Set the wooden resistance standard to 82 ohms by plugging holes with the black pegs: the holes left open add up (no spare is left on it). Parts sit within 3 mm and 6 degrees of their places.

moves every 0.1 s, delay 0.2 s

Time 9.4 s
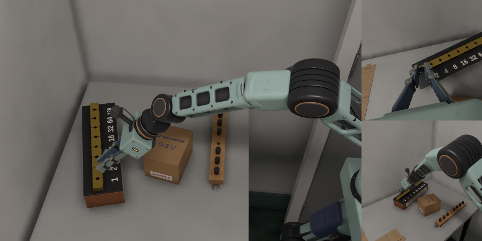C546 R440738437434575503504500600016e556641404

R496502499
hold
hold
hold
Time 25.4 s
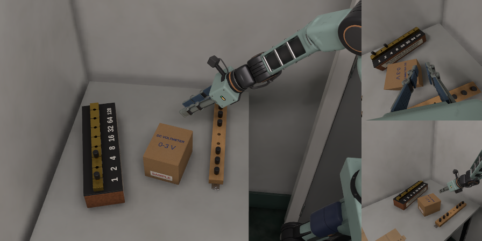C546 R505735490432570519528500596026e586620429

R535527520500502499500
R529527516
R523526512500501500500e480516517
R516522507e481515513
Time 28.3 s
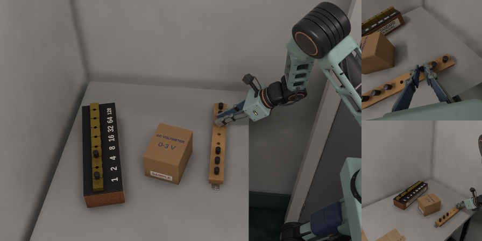C546 R529760503433571522532500595016e571633444

R488470495
R479466492
R470465489500499500500
R463470487500498500500
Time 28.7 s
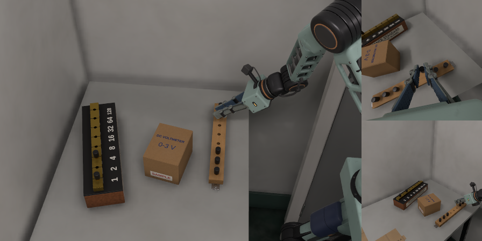C546 R525748501433571522532500595016e580624437

R459475485500497500500
R456480483500496500500
R455484483500495501500
R454489483500495501500
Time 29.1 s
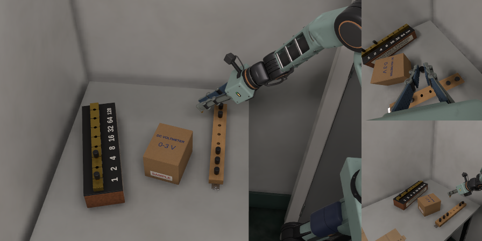C546 R508736495432571520528500596016e585620430

R453492482500495501500
R452494481500494500500
R453496482500493500500e478513495
R453498483500494501500
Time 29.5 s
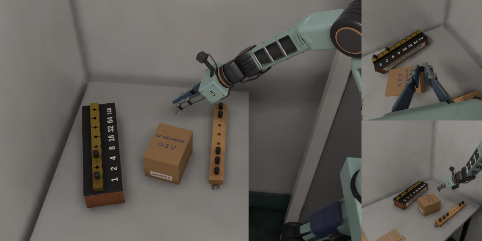C546 R488731487431571515521500598016e579623429

R452500482500494501500
R452502482501495501500
R453504483501495501500
R453506482500496501500
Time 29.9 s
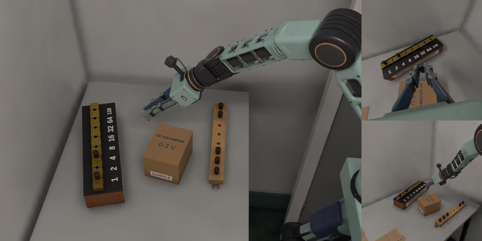C546 R467731480430571508511500599016e568630427

R455508483500497501500
R459510485500498501500
R462511486
R470510489
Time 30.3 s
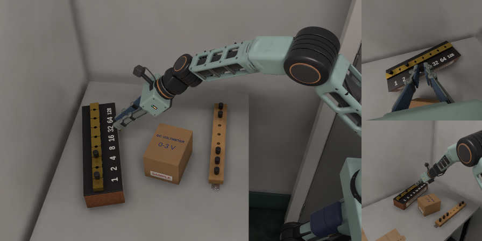C546 R447734472429571504505500600016e556641425

R478509492
R485507495
R491505498500500500500
R496502499
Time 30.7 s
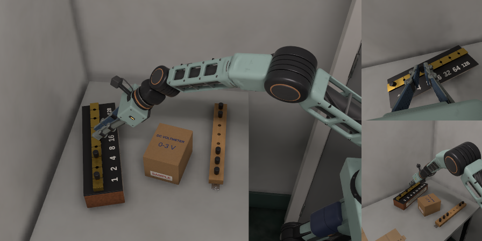C546 R434738467429570504505500600016e550649423

R499501500
hold
hold
hold
